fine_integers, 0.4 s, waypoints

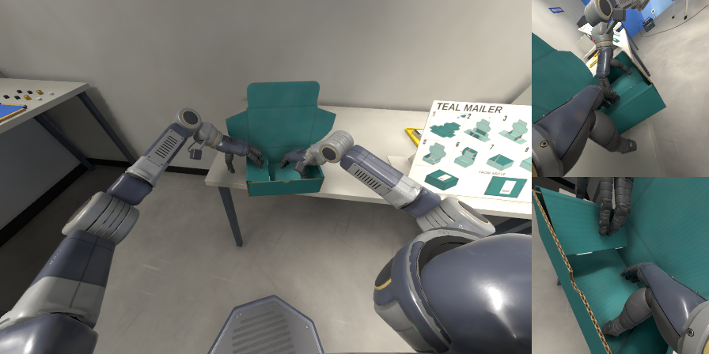R 528 -237 795, 3 1 -100, 92 38 3, 96, tips 15 -11 122, 21 106 124, 4 106 125, -13 106 122, -28 105 102. L 565 -64 840, -2 -20 -98, 18 96 -20, 91, tips 15 2 124, 21 -104 124, 4 -105 125, -13 -99 121, -28 -98 106. Base. Camera 108 -20 1295, 65 -17 -74, -25 -97 0
52766,-23733,79527,17321,25942,333,9600,1534,-1082,12247,2117,10606,12396,412,10642,12547,-1268,10648,12180,-2829,10461,10209,56537,-6364,83997,2916,31107,-3203,9088,1543,173,12410,2053,-10366,12437,399,-10463,12458,-1284,-9911,12145,-2814,-9819,10559,0,0,0

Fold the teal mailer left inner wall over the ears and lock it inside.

52621,-23812,78619,17420,26057,122,8747,1585,-816,12260,2110,10557,12380,408,10027,12720,-1271,10662,12177,-2831,10475,10209,56460,-5427,82889,2872,31349,-2375,7940,1547,-950,12421,2093,-10049,12533,412,-10376,12456,-1169,-9925,12164,-2772,-8909,10896,-3,-5,5
